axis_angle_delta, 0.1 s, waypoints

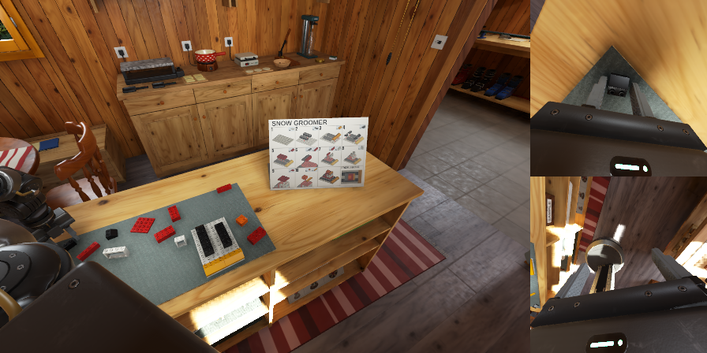R 460 -305 381, 0 0 -100, 0 -100 0, 110. L 162 823 26, 0 0 -100, 100 -4 0, 41. Base. Head 28 42. Camera 124 40 690, 66 35 -67, 47 -88 0

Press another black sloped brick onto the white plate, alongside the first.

right position: 0.0 -0.1 0.0
left position: 0.0 0.0 0.0; gripper: 2.0
base: 0.0 0.0 0.0
head: -0.1 0.0
